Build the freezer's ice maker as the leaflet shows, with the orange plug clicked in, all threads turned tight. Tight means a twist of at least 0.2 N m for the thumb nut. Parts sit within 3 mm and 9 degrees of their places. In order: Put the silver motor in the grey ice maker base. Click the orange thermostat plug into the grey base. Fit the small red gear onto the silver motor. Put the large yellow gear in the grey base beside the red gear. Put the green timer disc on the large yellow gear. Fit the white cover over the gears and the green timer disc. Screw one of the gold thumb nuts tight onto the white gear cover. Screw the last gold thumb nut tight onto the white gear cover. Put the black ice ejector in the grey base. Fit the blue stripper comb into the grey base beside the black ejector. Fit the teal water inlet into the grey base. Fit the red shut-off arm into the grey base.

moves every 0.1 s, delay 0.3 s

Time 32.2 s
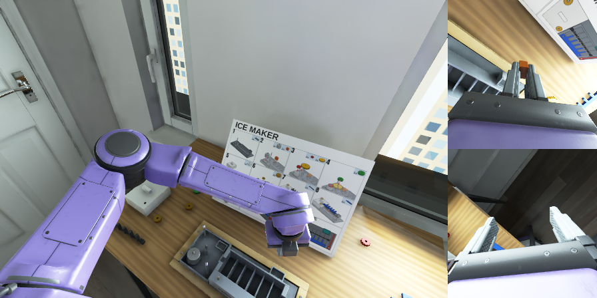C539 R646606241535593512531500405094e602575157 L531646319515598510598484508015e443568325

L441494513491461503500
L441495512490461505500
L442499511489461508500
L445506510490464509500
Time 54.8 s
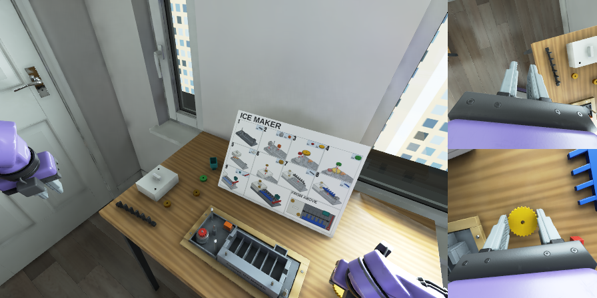C539 R570653300517595527581502441050e621598230 L388606337481593532585500552021e367595253

R433489530503491510500
R433489530502491508500
R434489530502491506500
R434489530501491504500e456505548
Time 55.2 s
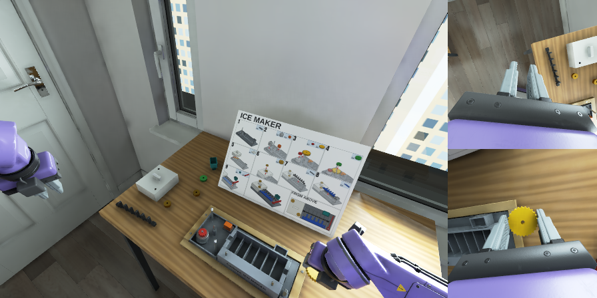C539 R550647309503595530585513449050e614602245 L388606337481593532585500552021e367595253

R434490530501492502500
R435490529500493499500
R436490529500493496500
R437490529500493493500
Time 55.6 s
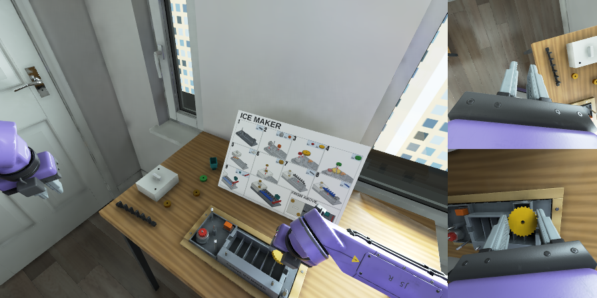C539 R529644319494595531589519458050e601604260 L388606337481593532585500552021e367595253

R438490530501494490500
R438492529501494488500
R441494528501495487500
R453503523501496489500
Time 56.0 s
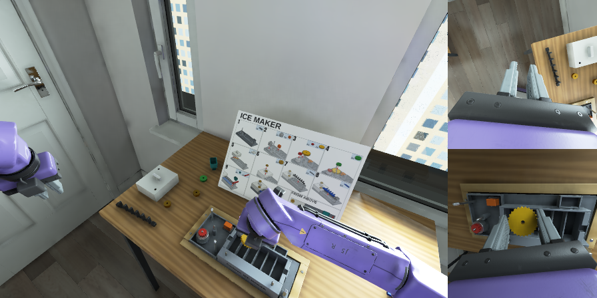C539 R509641329496595530592515464050e582599275 L388606337481593532585500552021e367595253

R468511516501497492500
R483512509501498495500
hold
hold
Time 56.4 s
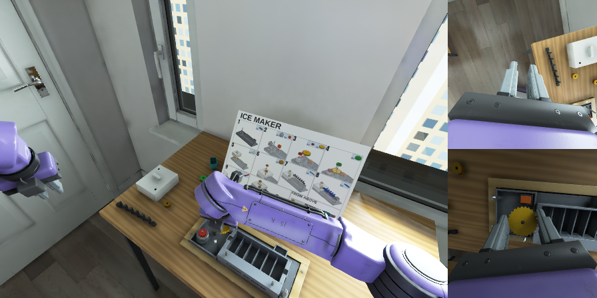C539 R492640337507595530595502469050e560593282 L388606337481593532585500552021e368595253

hold
hold
R501505502
R502509503500501500500
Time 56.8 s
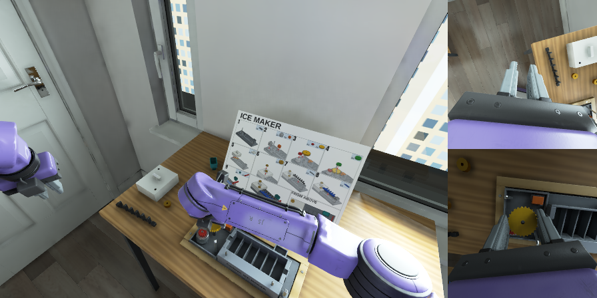C539 R488643339510595531596500471050e557593282 L388606337481593532585500552021e367595253

R502513503
R501514501
R500510500
hold
hold
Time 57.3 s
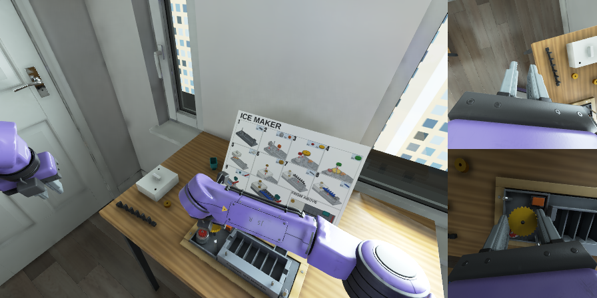C539 R489645340510595531595500470050e556595282 L388606337481593532585500552021e367595253

hold
R501504501
R501508501
R501512501
R501512501
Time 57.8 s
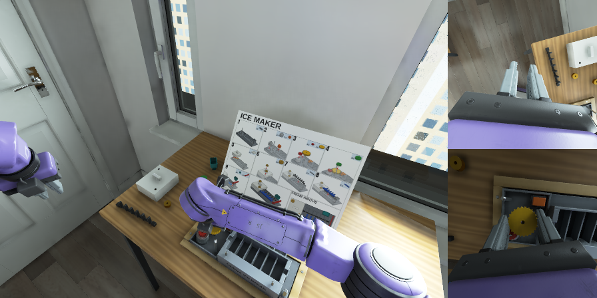C539 R489647339510595531595500470050e556595281 L388606337481593532585500552021e367595253

R501509501
hold
hold
R500502501500500500510
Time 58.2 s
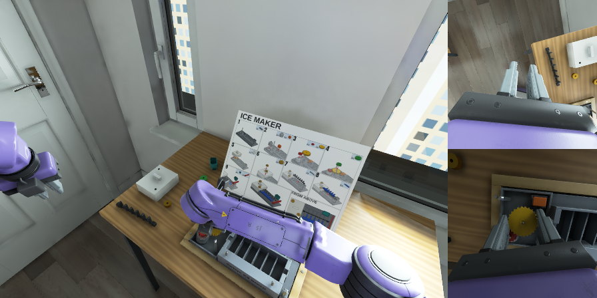C539 R489651340510595531595500470050e556597281 L388606337481593532585500552021e368595253

R500502501500500500506
hold
hold
hold
hold
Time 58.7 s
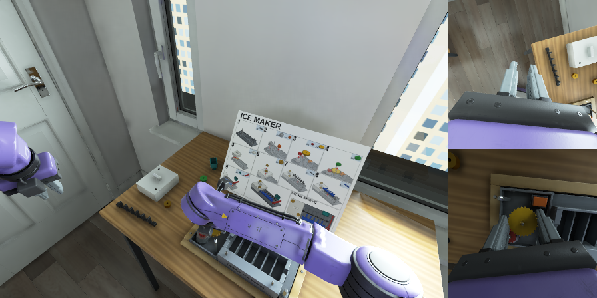C539 R489651340510595531595500470055e556597281 L388606337481593532585500552021e367595253

R501497499 L502500501
R501486499e502496501 L511505507500503500500
R504472498 L523511517499506499500
R516462490500503500500 L538517527498510498500
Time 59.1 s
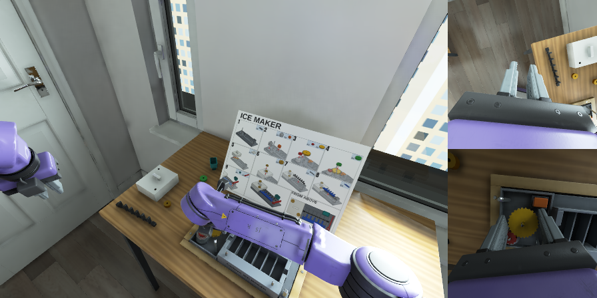C539 R489651340510595531595500470056e556598281 L388606337481593532585500552021e367595253

R532460481499506500500 L548522534498512497500
R548467471499508500500 L554524538498513497500
R557475465499510501500 L557525539499514498529
R561481462499510500500 L558525540499514498500
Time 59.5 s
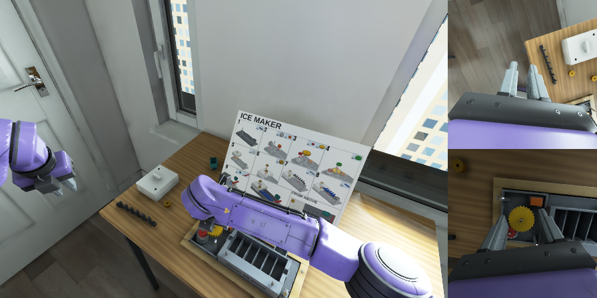C539 R492642337511594531595500468056e561593282 L397611344485594531589499545021e368594261

R563485461498511500500 L558526540499515498500
R563487461498511499500 L557526541500515498500
R564488462498511500500 L556526541500515498500
R565488463499511500500e556495466 L557526541501514498500
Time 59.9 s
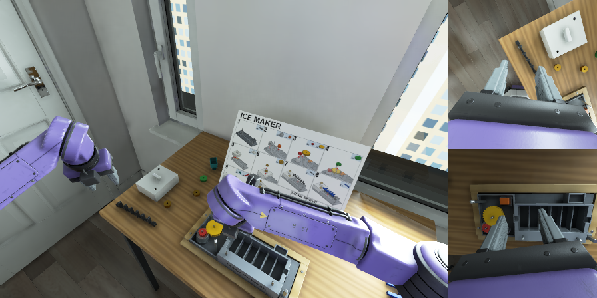C539 R510634326513595529591501458056e580589278 L415619357491595531595499531050e369587275

R566487464499511500500e553495462 L557526540501514499500
R567488466499512499500e551494458 L557526540501514499500
R567488468499512499500e549493453 L557526540501515499500
R568488470499511499500 L557526541501515499500e547482549
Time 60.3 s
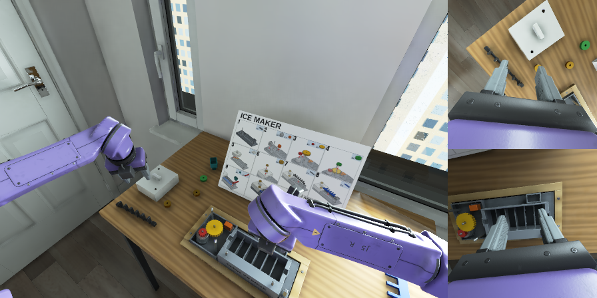C539 R530630315516595527585501448056e598588267 L433627370497595532599498516050e376574291

R569487472499511499500 L557526541501515500500e550492547
R570487473499511499500 L558526541502514500500e553499544
R571487475499511499500 L558526541502514501500
R571487476499511499500 L557527540502514501500
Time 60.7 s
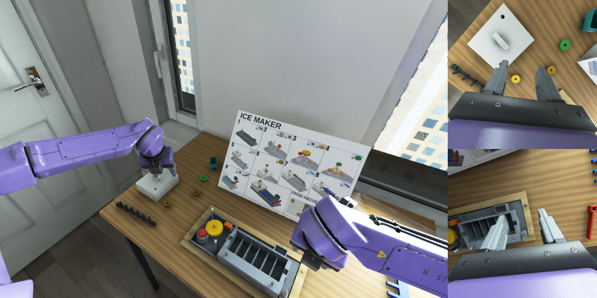C539 R551626305519595525579500438056e614586252 L450635382502595532600498500050e391566307

R571488477499511499500 L554529538502513501500
R570488476500511499500 L543531530502511500500
R569488474500511498500 L530530521
R567487470500511498500 L516522511501504500500
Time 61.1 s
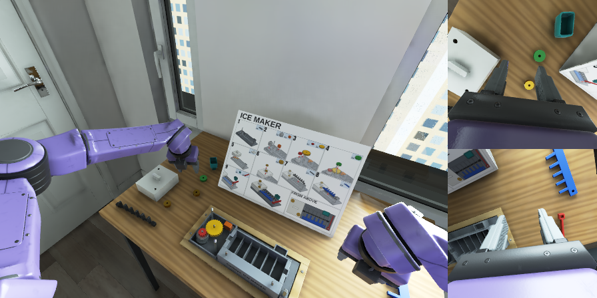C539 R573622297522595521571499429056e623583231 L467644395505594532599500485050e409568319

R565486466500511498500 L507512505501502500500
R563486463500511499500 L502505501
R562486460501511499500
R559487457501511499500
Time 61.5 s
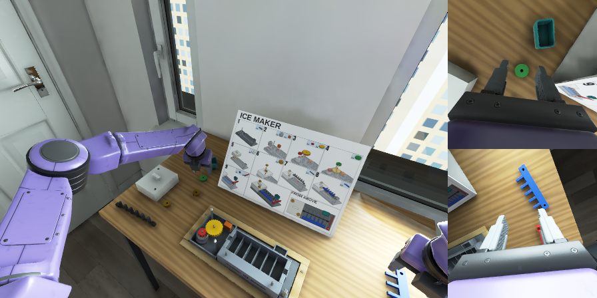C539 R594618288526595519562499421056e626579209 L475652400507594533598500479050e418572323

R557487454501511498500
R554487451501511498500e475493437
R552487449500511498500e472492440
R551488447500510498500
